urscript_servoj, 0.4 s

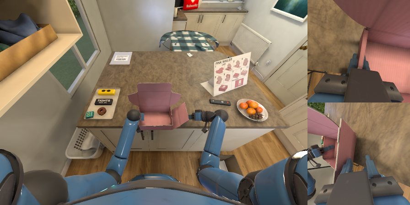R joints 25 7 102 51 -101 -22, 511 -229 980, 34 68 -64, 32 -73 -60, 42. L joints -16 3 109 -8 -86 16, 534 114 937, 47 1 -88, 2 -100 0, 13. Torso joints 743. Base. Head 0 52. Camera 102 0 1663, 62 0 -78, 0 -100 0
servoj([0.4361, 0.1251, 1.7869, 0.8943, -1.7699, -0.3793]) # right
rq_move(142) # right
servoj([-0.2869, 0.0595, 1.8997, -0.1405, -1.4936, 0.2804]) # left
rq_move(219) # left
set_torso([0.743])
set_base([0.000, 0.000, 0.0000])
set_head([0.0008, 0.8995])

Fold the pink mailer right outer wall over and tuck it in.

servoj([0.3469, 0.2291, 1.7462, 0.8393, -1.8213, -0.2134]) # right
rq_move(96) # right
servoj([-0.2867, 0.0540, 1.8715, -0.1402, -1.4605, 0.2804]) # left
rq_move(255) # left
set_base([0.000, 0.000, 0.0001])
